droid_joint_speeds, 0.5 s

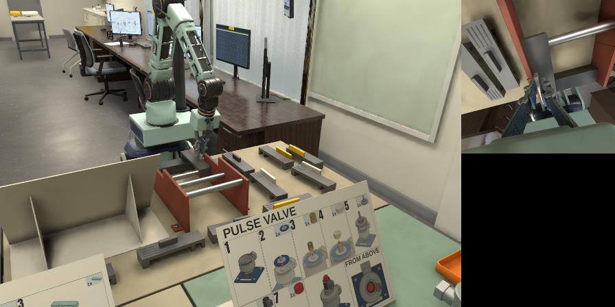R joints -3 15 7 127 -1 55 10, 316 50 955, -28 -3 -96, 1 -100 3, 10. Torso joints 365. Base. Camera 1519 -496 1557, -79 45 -42, 49 87 2

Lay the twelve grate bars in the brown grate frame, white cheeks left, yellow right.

[0.00, 0.02, 0.00, 0.01, 0.00, -0.03, -0.01, 0.75, 0.000, 0.000, 0.000, 0.002]
